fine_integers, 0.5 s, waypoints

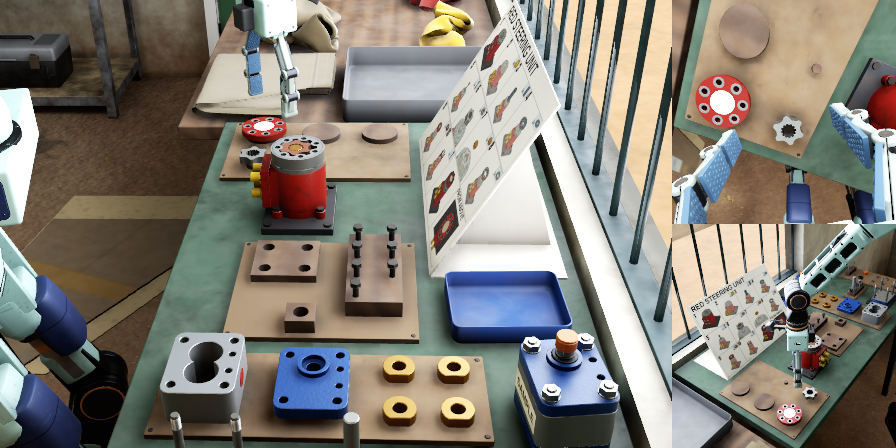R 471 225 946, 0 1 -100, 37 -93 -1, 100. Base. Camera 314 -1095 1527, 16 83 -53, 98 -21 -2
47134,22549,94580,-30786,-5975,-27,10026,0,0,0

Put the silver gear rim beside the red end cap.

48317,7432,98741,-30823,-5970,41,10026,-13,10,0
